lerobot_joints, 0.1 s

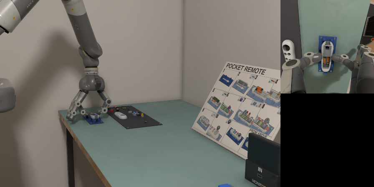R joints -1 36 26 116 -45 46 -140, 496 163 28, -2 -11 -99, -100 3 2, 25, tips 0 -26 158, 30 101 173, 0 22 161, -30 101 173. Torso joints 713. Camera 79 -1279 404, 40 90 -19, 91 -41 -1
{"j1.pos": -1.4, "j2.pos": 36.3, "j3.pos": 26.3, "j4.pos": 115.6, "j5.pos": -45.0, "j6.pos": 46.1, "j7.pos": -139.6, "grip.pos": 17, "thumb_x.pos": 0.0, "thumb_y.pos": -26.3, "thumb_z.pos": 158.5, "index_x.pos": 30.3, "index_y.pos": 101.3, "index_z.pos": 173.3, "middle_x.pos": 0.0, "middle_y.pos": 22.2, "middle_z.pos": 160.5, "ring_x.pos": -30.3, "ring_y.pos": 101.3, "ring_z.pos": 173.2, "t1.pos": 712.6}

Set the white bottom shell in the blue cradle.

{"j1.pos": -1.8, "j2.pos": 37.0, "j3.pos": 25.8, "j4.pos": 115.6, "j5.pos": -45.4, "j6.pos": 45.4, "j7.pos": -139.0, "grip.pos": 7, "thumb_x.pos": 0.0, "thumb_y.pos": -23.2, "thumb_z.pos": 157.0, "index_x.pos": 30.3, "index_y.pos": 101.0, "index_z.pos": 173.4, "middle_x.pos": 0.0, "middle_y.pos": 16.8, "middle_z.pos": 158.0, "ring_x.pos": -30.3, "ring_y.pos": 101.0, "ring_z.pos": 173.4, "t1.pos": 712.6}
